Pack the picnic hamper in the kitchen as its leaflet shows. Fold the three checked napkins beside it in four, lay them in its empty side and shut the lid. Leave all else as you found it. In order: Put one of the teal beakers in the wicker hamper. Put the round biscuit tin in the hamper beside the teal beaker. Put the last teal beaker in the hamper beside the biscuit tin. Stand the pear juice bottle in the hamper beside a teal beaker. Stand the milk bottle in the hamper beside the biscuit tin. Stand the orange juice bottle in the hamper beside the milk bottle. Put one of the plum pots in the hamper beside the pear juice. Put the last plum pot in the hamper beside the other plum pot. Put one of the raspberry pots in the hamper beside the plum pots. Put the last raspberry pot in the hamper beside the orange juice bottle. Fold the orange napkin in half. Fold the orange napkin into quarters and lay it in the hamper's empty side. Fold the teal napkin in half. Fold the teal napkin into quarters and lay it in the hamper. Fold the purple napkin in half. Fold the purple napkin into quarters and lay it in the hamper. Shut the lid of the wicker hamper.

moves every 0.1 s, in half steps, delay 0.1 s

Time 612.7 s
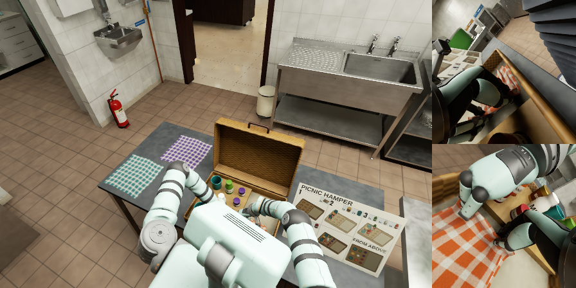C545 R526782391510599494411512544000t515531605i519542606m506539605e561683338 L518781372511599495411512544000t512471605i518459605m504459606e456679392

Rt500515494i498492496m498499498 Lt502483494i499506497m499503497
Rt499501498i499505500m498509500 Lt501497498i500492501m499492500
Rt498492500i499514501m499517501 Lt501507499i500485500m499485499
Rt498489500i499514499m499515500 Lt501510500i499483501m500485500
Rt498489501i499512499m499513501 Li499488499m500489499
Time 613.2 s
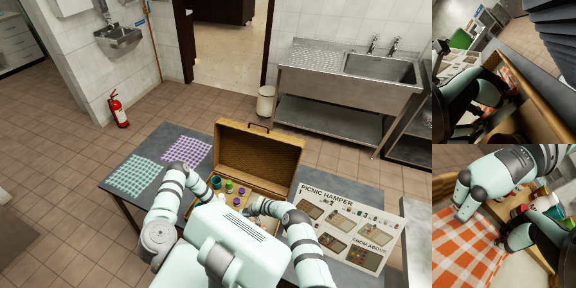C545 R526782391511599494411512544009t514528604i518550606m504550605e561683338 L518782372511599495411512544010t513472604i518450606m503449605e456679392

Rt499495500i500505499m499506500 Lt500505500i500495500m500496500
Rm500506501
hold
Rm500505501 Li500501500
Rm500506501
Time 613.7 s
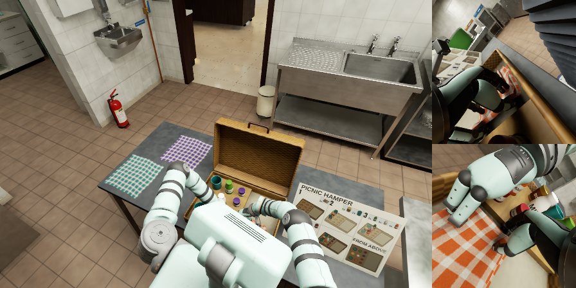C545 R527781391510599495411512544023t512521604i518558605m504555604e561682338 L518782372511599495411512544024t513479604i518442606m503442605e456679392

hold
Rm500506502
Rm500506502
hold
Rm499506501 L502496499
L503496500
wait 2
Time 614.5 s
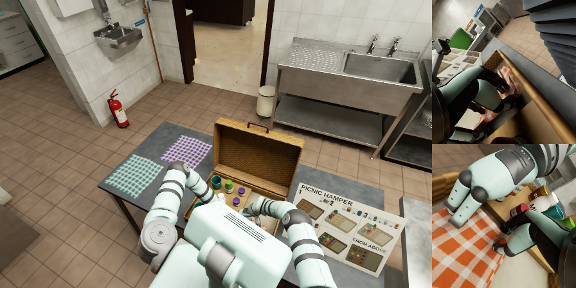C545 R527781391510599495411512544024t512521604i518558605m503558605e561682338 L519781372511599495411512544024t513479604i518443606m503442605e456679392

hold
Rm500504501
hold
hold
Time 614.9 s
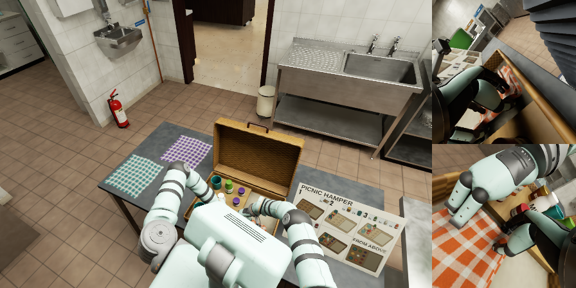C545 R527781391510599495411512544025t512521604i518558605m503559605e561682338 L519781372511599495411512544024t513479604i518443606m503442605e456679392

Rm500503501
hold
hold
Rm500502500
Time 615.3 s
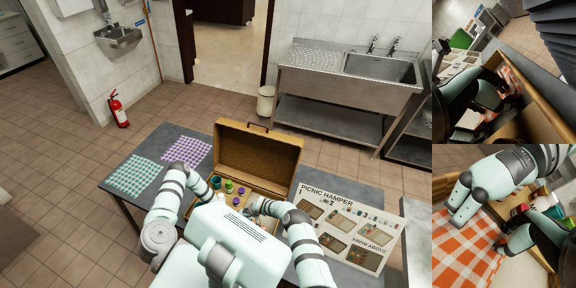C545 R527781391510599495411512544025t512521604i518558605m503559606e561682338 L519781372511599495411512544024t513479604i518443606m503442605e456679392

Rm500501500
hold
hold
Rm500501500
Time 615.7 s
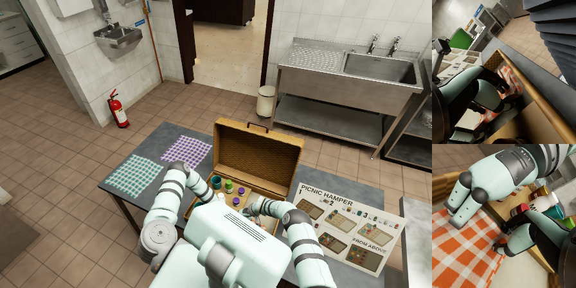C545 R527781391510599495411512544025t512521604i518558605m503559606e561682338 L519781373511599495411512544024t513479604i518443606m503442605e456679392

hold
Rm500501500
hold
Rm500501500
hold
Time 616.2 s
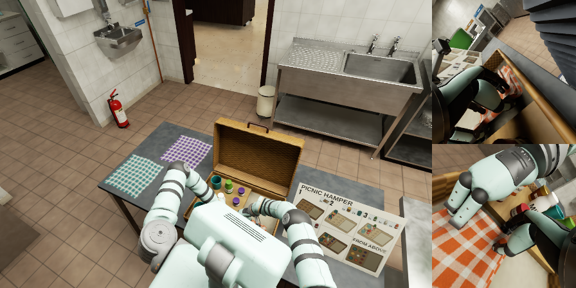C545 R526782391510599494411512544025t512521604i518558605m503558605e561682338 L519781373511599495411512544024t513479604i518443606m503442605e456679392

hold
Rm500501500
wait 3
Rm500500501
hold
R502496496
R503486495 L503486498
R505472496e521478501 L505474496
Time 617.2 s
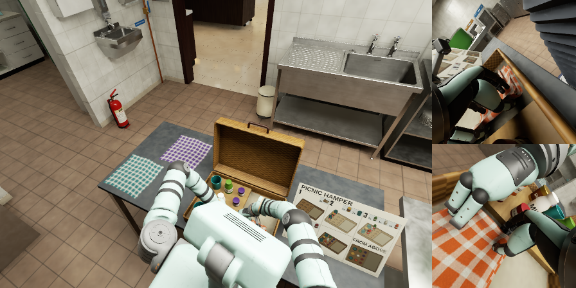C545 R527781390510599494411512544025t512521604i518558605m503558606e561682338 L519781373511599495411512544024t513479604i518443606m503442605e456679392

R506456495m500500499e531466503 L503462495
R506446495e528458503 L505452493
R505440493e522452503 L505448493
R505440493500502500500 L502446496
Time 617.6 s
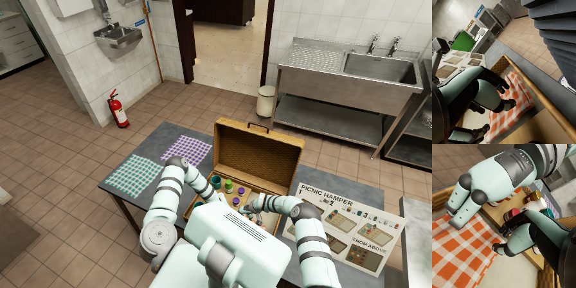C545 R528772390511599495411512544024t512521604i518558605m503558605e567674339 L520772372511599495411512544024t513479604i518443606m503442605e455673393

R511446491501506502500 L499448498500498500500
R521452488501508502500 L494450502500494500500
R532460482500514500500 L489452506501486502500
R541466478500518500500 L483454511500480503500
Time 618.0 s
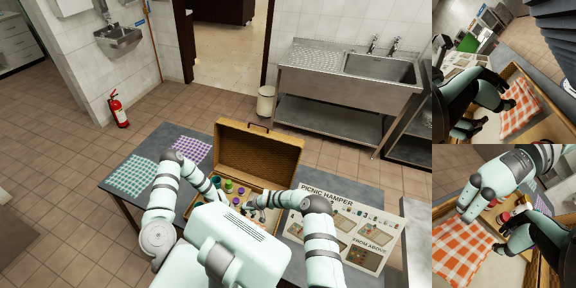C545 R530762389510599496413511547024t512521604i518558605m503558605e571662338 L519763372511599496410512542024t513479604i518443606m503442605e452663393

R544468475501520502500 L477456513498478501500
R544468475501520502500 L476458514498476501500
R544468475501520502500 L476458514500476503500
R544468475501520502500 L477458516500476503500
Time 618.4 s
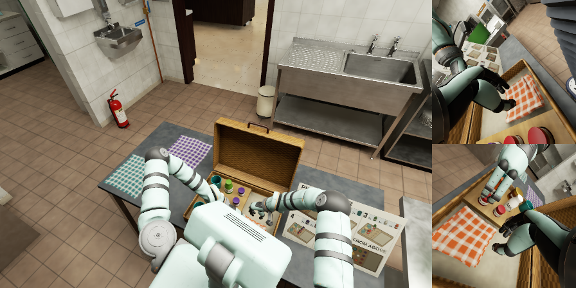C545 R540754383508600495422509562024t512521604i518558605m503558605e580652335 L513752377510599497403510524024t513479604i518443606m503442605e440658392

R544468475500520500500 L477458516500476503500
R544468475500520500500 L477458516500476503500
R544470475501520502500 L481464515500476503500
R544470475501520502500 L487472513500476503500
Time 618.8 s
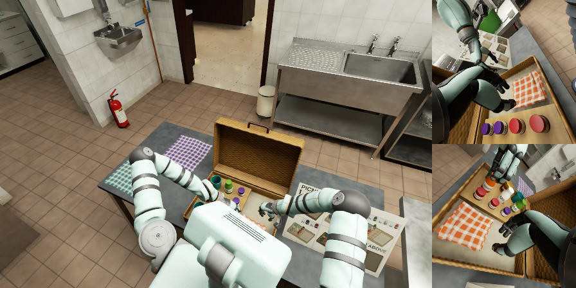C545 R550747378507600495433508574024t512521604i518558605m503558605e587643330 L508743381508600499400508505024t513479604i518443606m503442605e427654388

R543474473501522502500 L494480512498476501500
R543478473501524502500 L498484514498476501500
R543482473501526502500 L498486514500476503500
R540484473501526502500 L500488513501476502500
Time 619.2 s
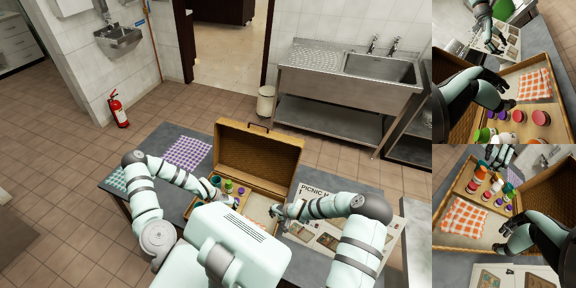C545 R560742373505600496447506584024t512521604i518558605m503558605e595637323 L506739384507600499401506486024t513479604i518443606m503442605e421655385

R539486472502526499500 L500488513501476502500
R540486470502528499500 L500488513500474503500
R540484470501528502500 L500488513500474503500
R540484473501526502500 L500488513501476502500
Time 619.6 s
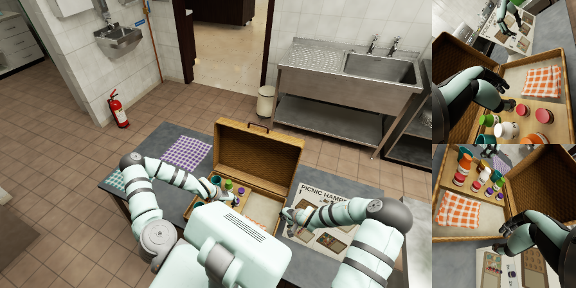C545 R568740367503600496466504594024t512521604i518558605m503558605e601634317 L506737388505600500406504467024t513479604i518443606m503442605e418658385

R540486473503528500500 L500488513501476502500
R539486472503528500500 L498488514500476503500
R539486472501526502500e530496463 L498488514500476503500
R539486472501526502500e534502460 L500488513500474503500
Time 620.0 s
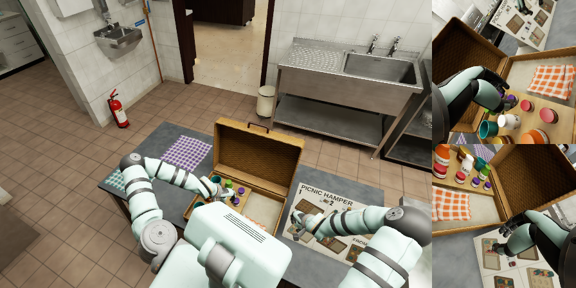C545 R577737362501600498486502599024t512521604i518558605m503558605e607631310 L506735392503600500413503450024t513479604i518443606m503442605e418659385

R539486472503528500500e535502457 L500488513501474502500
R540484473503528500500e532506457 L500488513501476502500
R534486475501524502500e530508458 L499490511500480503500
R528488480501518502500e525510464 L500490510500482503500
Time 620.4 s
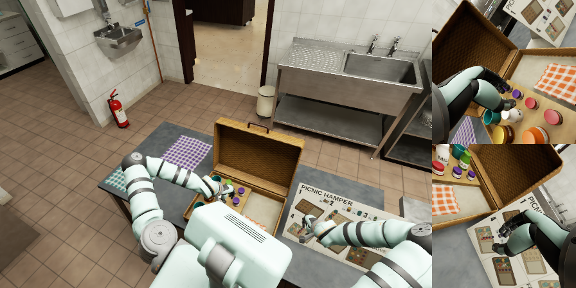C545 R586734356500600500507500600024t512521604i518558605m503558605e615632300 L506733395501600500424501435024t513479604i518443606m503442605e420659385

R522492485500514500500e518512475 L499492506501486502500
R514494489500510500500e512508483 L498494504501492502500
Re505504491
R500496497
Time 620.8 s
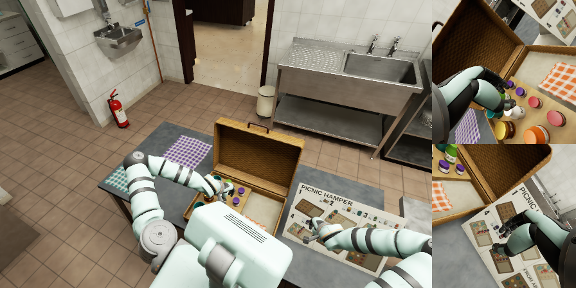C545 R590733353499600500517500599024t512521604i518558605m503558605e619634293 L506732397500600501430500428024t513479604i518443606m503442605e421658386

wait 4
R500498497
hold
R500498497
hold
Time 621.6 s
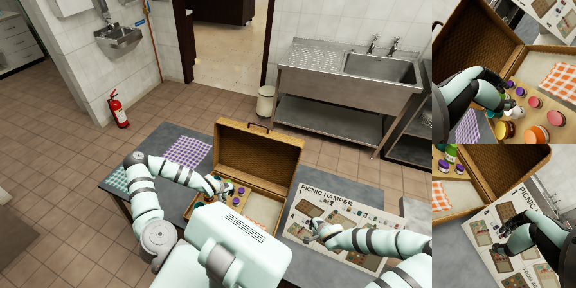C545 R591733353499600500517500599024t512521604i518558605m503558605e620634292 L506732397500600501430500428024t513479604i518443606m503442605e421658386

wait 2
B500502500
B500507500
B500512500
B500518500
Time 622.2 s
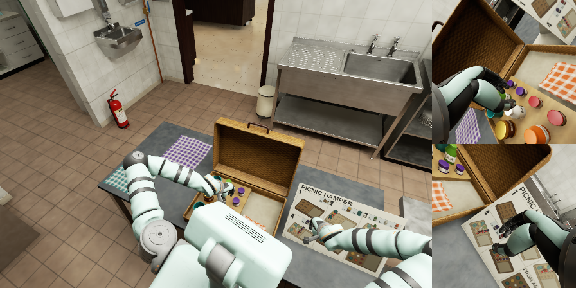C545 R590733353499600500517500599024t512521604i518558605m503558605e618634293 L505732397500600501430500428024t513479604i518443606m503442605e420658387

B500524500
B500529500
B500534500
B501539500
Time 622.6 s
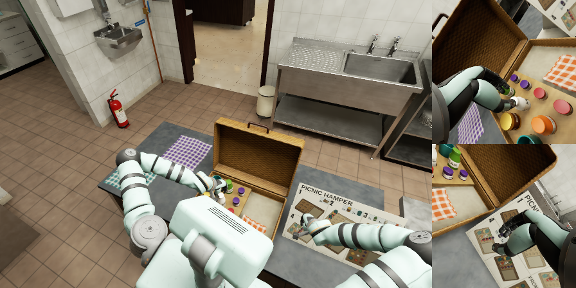C545 R582733357499600500517500599024t512521604i518558605m503558605e609634297 L498732401500600501430500428024t513479604i518443606m503442605e411658391

B501544500
B500548501
B500552501
B500556500
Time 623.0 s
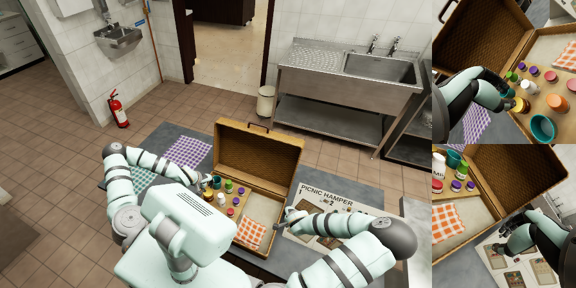C545 R564733367499600500517500599024t512521604i518558605m503558605e592634306 L479732411500600501430500428024t513479604i518443606m503442605e394658400

B500559500
B501562500
B501565500
B500567501
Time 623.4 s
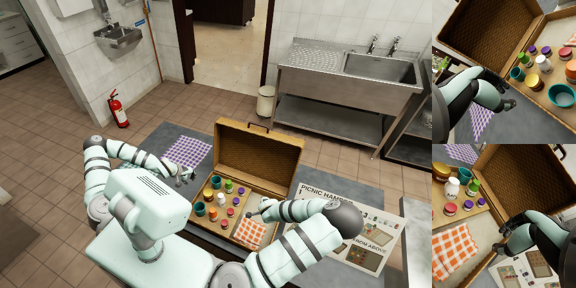C545 R540733379499600500517500599024t512521604i518558605m503558605e569634318 L455732423500600501430500428024t513479604i518443606m503442605e371658412

B500569501
B501571500
B501572500
B500572501
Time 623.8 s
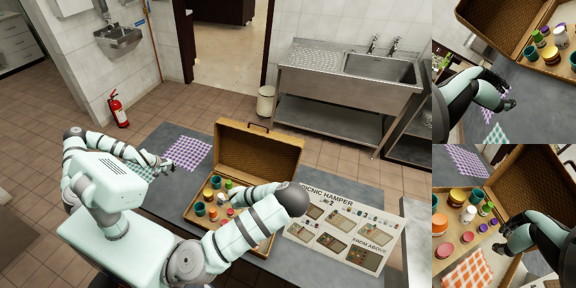C545 R513733394499600500517500599024t512521604i518558605m503558605e542634333 L428732437500600501430500428024t513479604i518443606m503442605e343658426

B500572501
B501572500
B501571500
B500570500
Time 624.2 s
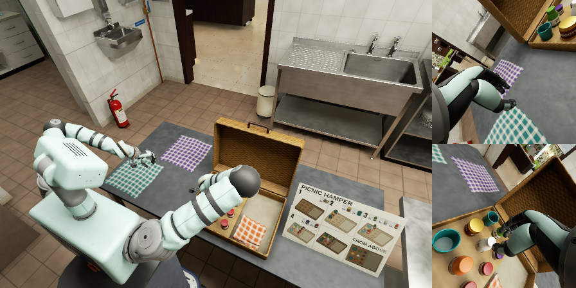C545 R484733409499600500517500599024t512521604i518558605m503558605e513634348 L399732452500600501430500428024t513479604i518443606m503442605e314658441

B500569500
B500567501
B501564501
B501562500
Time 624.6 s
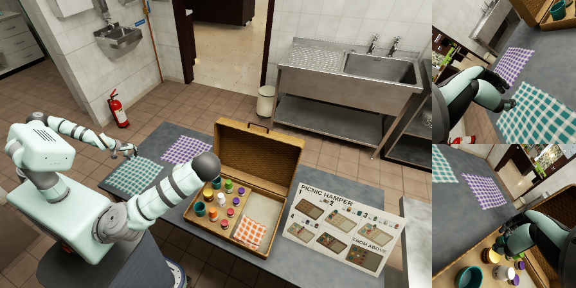C545 R456733423499600500516500599024t512521604i518558605m503558605e486634362 L371732466500600500431500428024t513479604i518443606m503442605e287658455

B500559500
B500555500
B501551500
B500546500
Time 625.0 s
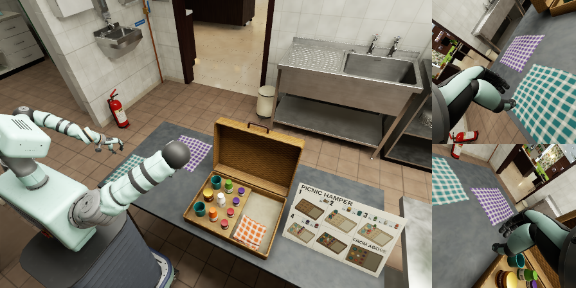C545 R432733435500600500516500599024t512521604i518558605m503558605e462634374 L347733478500600500431500428024t513479604i518443606m503442605e263658467

B500542500
B500538501
B500533501
B500528500
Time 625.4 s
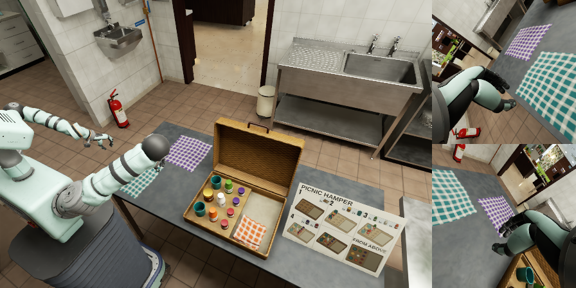C545 R415733444499600500516500599024t512521604i518558605m503558605e445634383 L330732487500600500431500428024t513479604i518443606m503442605e246658475

B501522500
B500517500
B500512500
B500506500
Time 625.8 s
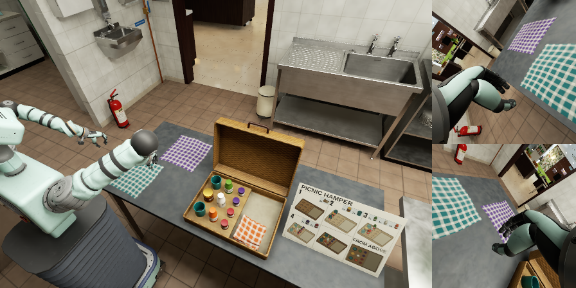C545 R406733449500600500516500599024t512521604i518558605m503558605e436634387 L320733492500600500431500428024t513479604i518443606m503442605e237658480

hold
hold
L502498496
R499506498e514528492 L499506498e496522501
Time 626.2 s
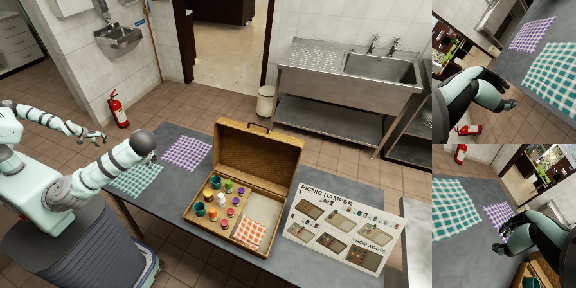C545 R405733449499600500516500599024t512521604i518558605m503558605e434634388 L320732492500600501431500428024t513479604i518443606m503442605e235658481

R497522500e530562476 L497522500e490550500
R497536500e533584474 L497536500e490570503
R499546498e531594475 L500546500e490580503
R502552499e530598479 L502552499500500500500e491582505
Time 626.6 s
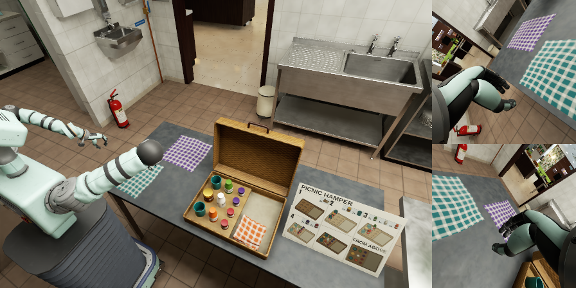C545 R405738449499600500516500599024t512521604i518558605m503558605e439646385 L319738492500600500431500428024t513479604i518443606m503442605e234667481

R502552499500500500500e526594485 L500552497e494578505
R500544497e520582487 L499544498500500500500e495568504
R498536497e516570488 L498536497e495558504
R498532497e514562492 L498532497e497552505
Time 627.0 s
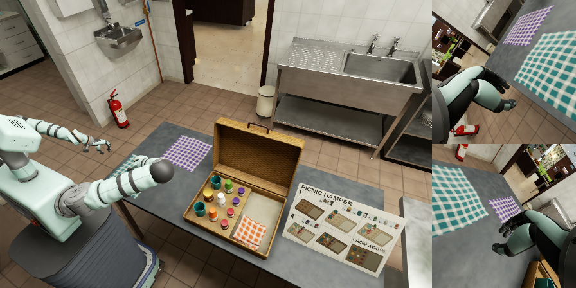C545 R405750450500600499516501599024t512521604i518558605m503558605e445666381 L320750492500600500431500428024t513479604i518443606m503442605e232685482

R498536497e514568489 L499536498e497558505
R499534498e514570489 L500532497e497556505
R500526497e513564487 L500526497e497552505
R499514498e512558486 L499516498e495546504
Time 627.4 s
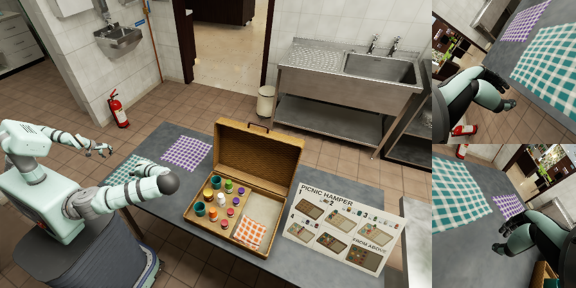C545 R405758449500600499516501599024t512521604i518558605m503558605e448681379 L320758492500600500431500428024t513479604i518443606m503442605e231697483

Re507538487 L498502497502500499500e496528501
R498496497 Le499510498
hold
hold
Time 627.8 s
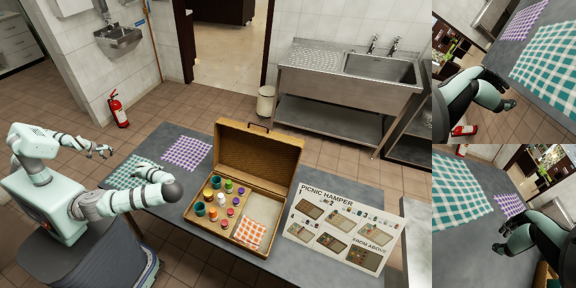C545 R405760449500600500516500599024t512521604i518558605m503558605e450689376 L320760492500600501431501428024t513479604i518443606m503442605e230703483

hold
R495502509500494500500t500495500i500504500m500505500 L505500493500506500500t500504500i500496500m500496500
R487502523500486500500t500490500i500510500m500510500 L509502485500514500500t500510500i500490500m500490500
R482504532501480502500i500509500 L513504477500520500500
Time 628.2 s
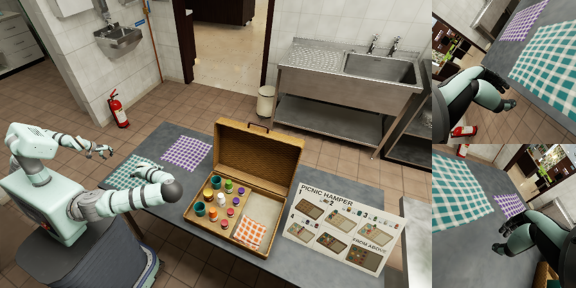C545 R404760450500600500514500599026t512520604i518559605m503559605e450689377 L320760491500600501429501429025t513480604i518442606m503442605e230703483

R477504539503476500500 L515504470500526500500
R474504541502476499500 L517504469500528500500
R473504544500474500500 L517504469500528500500
R473504544500474500500 L517506469500528500500
